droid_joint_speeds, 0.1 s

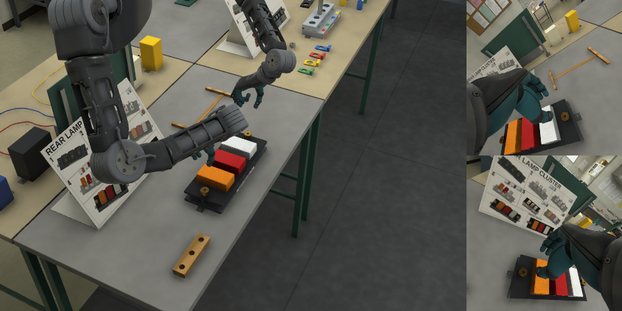R joints 19 34 -62 103 -109 84 85, 250 -80 196, -1 1 -100, -85 53 1, 35, tips 14 22 124, 24 72 125, 6 72 125, -10 40 66. L joints 47 41 -86 90 83 -93 -138, 333 222 194, 0 -1 -100, 99 -13 0, 35, tips 15 -22 124, 24 -72 125, 6 -72 125, -10 -41 66. Torso joints 651. Base. Camera 587 -1222 1280, -15 73 -67, 98 20 0

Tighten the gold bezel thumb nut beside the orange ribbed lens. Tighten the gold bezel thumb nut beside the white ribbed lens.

done
